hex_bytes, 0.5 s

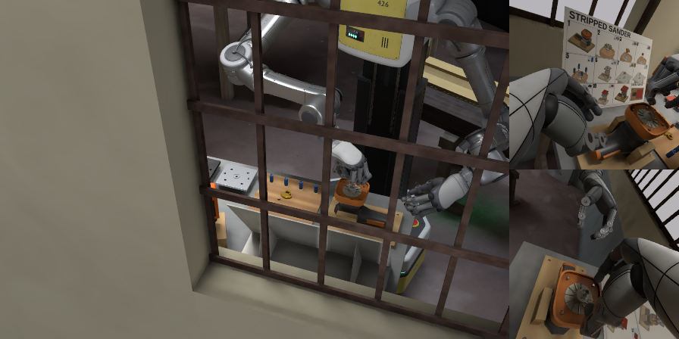R 226 1197 1264, 3 100 -1, 77 -3 -64, 22, tips 15 24 122, 17 76 124, 7 47 80, -11 43 71. L 387 1212 1205, -71 57 42, 51 0 86, 27, tips 15 -29 134, 24 -72 136, 6 -72 135, -11 -73 131. Base. Camera 1358, -3 67 74, 100 4 0

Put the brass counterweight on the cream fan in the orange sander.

7352FB70C7F77E9BA0C43800800800800800800800800800800800800804800803800800800BDE800800800800800800800800800800800800800800800
